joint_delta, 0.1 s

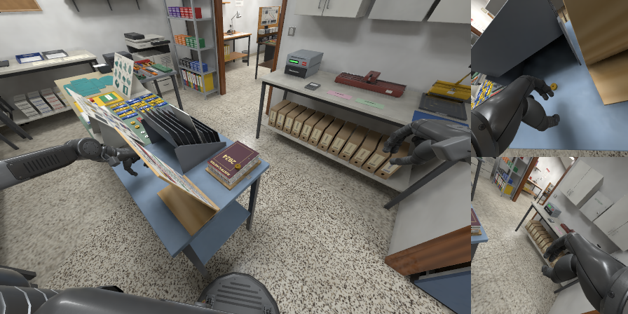R joints 127 89 -102 139 -115 71 -126, 387 -322 342, 34 -1 -94, 94 -2 34, 14, tips 15 32 124, 23 61 125, 6 62 126, -10 40 66, -22 39 59. L joints 92 80 -114 86 107 -33 -24, 458 487 74, 0 0 -100, -94 33 0, 41, tips 15 -18 124, 24 -74 125, 6 -75 125, -10 -40 66, -22 -39 60. Torso joints 376. Base. Head 8 45. Camera 71 12 601, 70 10 -71, 14 -99 0

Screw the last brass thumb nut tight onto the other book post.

R500500500500500500500501t500500500i500500500m500500499r500500500l500500500 L483415491396645486335501t501500500i500500500m500500500r500500500l500500500 B500500500
